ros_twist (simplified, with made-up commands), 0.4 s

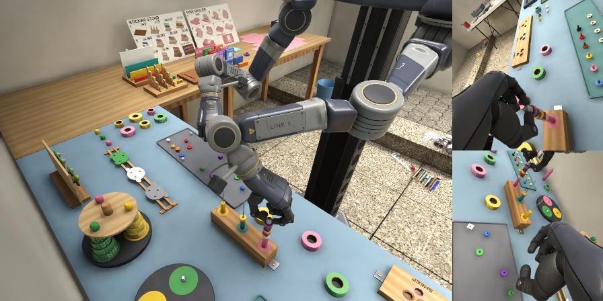R 472 -163 942, 2 2 -100, 62 78 3, 10, tips 17 29 106, 18 66 108, 7 43 74, -10 40 66, -22 39 59. L 579 146 943, -1 3 -100, 45 -89 -3, 3, tips 17 -34 107, 18 -60 108, 6 -43 74, -10 -40 66, -22 -39 60. Base. Camera 907 356 1444, -53 -58 -62, -74 67 0

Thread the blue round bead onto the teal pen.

right_twist: {linear: {x: 0.000, y: 0.000, z: 0.000}, angular: {x: 0.00, y: 0.00, z: 0.00}}
right_gripper: {position: 0.010}
right_thumb: {thumb_x: 0.000, thumb_y: 0.000, thumb_z: 0.000}
right_index: {index_x: 0.000, index_y: 0.000, index_z: 0.000}
right_middle: {middle_x: 0.000, middle_y: 0.000, middle_z: 0.000}
right_ring: {ring_x: 0.000, ring_y: 0.000, ring_z: 0.000}
right_little: {little_x: 0.000, little_y: 0.000, little_z: 0.000}
left_twist: {linear: {x: -0.001, y: 0.003, z: 0.001}, angular: {x: -0.01, y: 0.00, z: -0.62}}
left_gripper: {position: 0.000}
left_thumb: {thumb_x: 0.002, thumb_y: -0.003, thumb_z: -0.005}
left_index: {index_x: 0.000, index_y: 0.005, index_z: -0.005}
left_middle: {middle_x: -0.001, middle_y: 0.000, middle_z: -0.005}
left_ring: {ring_x: 0.000, ring_y: 0.000, ring_z: -0.003}
left_little: {little_x: 0.001, little_y: 0.000, little_z: -0.005}
cmd_vel: {linear: {x: 0.000, y: 0.000}, angular: {z: 0.000}}
